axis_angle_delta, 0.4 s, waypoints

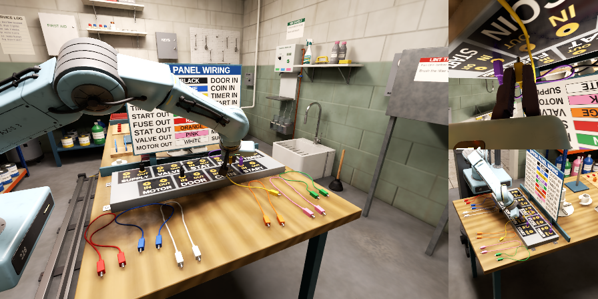R 744 30 69, 24 55 -80, -91 42 2, 11. Base. Camera 445 -574 358, 40 85 -35, 91 -42 1

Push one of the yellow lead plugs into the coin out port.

position: -1.4 0.4 0.1; gripper: 0.0
base: 0.0 0.0 0.0
